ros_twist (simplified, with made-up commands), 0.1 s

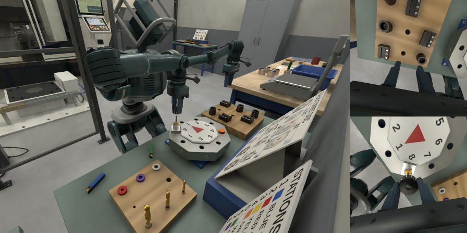R 310 -68 1005, 1 0 -100, 91 -40 1, 38. L 387 337 1038, 0 0 -100, -14 -99 0, 36. Base. Camera 687 -593 1350, -51 69 -51, 79 61 4

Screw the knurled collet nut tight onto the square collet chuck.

right_twist: {linear: {x: 0.000, y: 0.002, z: -0.014}, angular: {x: 0.00, y: 0.00, z: 0.00}}
right_gripper: {position: 0.028}
left_twist: {linear: {x: -0.002, y: 0.003, z: 0.001}, angular: {x: 0.00, y: 0.00, z: 0.00}}
left_gripper: {position: 0.036}
cmd_vel: {linear: {x: 0.000, y: 0.000}, angular: {z: 0.00}}
